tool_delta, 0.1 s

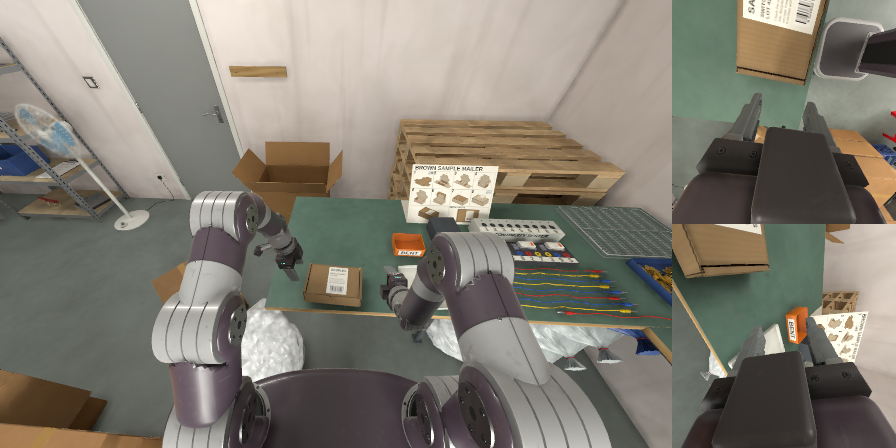R 176 663 410, -4 58 81, -3 -82 58, 60. L -140 679 457, 18 98 -1, -10 1 -100, 60. Base. Camera 840, 0 70 71, 100 0 0

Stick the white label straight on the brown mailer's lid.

R501500500500500500500 L472499486500499500500 B500500500
